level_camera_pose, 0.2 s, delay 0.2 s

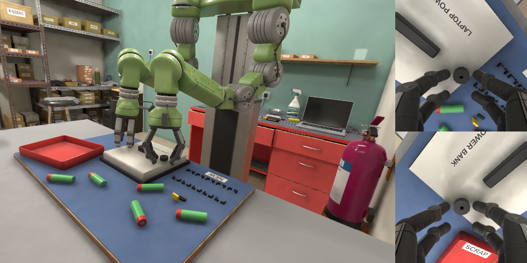R -227 247 653, -9 100 -2, 19 0 -98, 33, tips 18 -24 147, 18 25 147, -18 25 146, -18 -25 146. L -78 247 541, 1 100 -9, 100 0 9, 33, tips 19 25 147, 18 -24 147, -18 -25 146, -18 25 146. Base. Camera 314, 2 28 96, 100 -9 0
R443562413491600498519500402033t500500500i500500500m500500500r500500500 L481562385501600491600500509033t500500500i500500500m500500500r500500500 B500500500

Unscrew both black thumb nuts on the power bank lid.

R443562413491600498518500402023t500505500i500492500m500492500r500508500 L481562385501600491600500508021t500491500i500508500m500508500r500492500
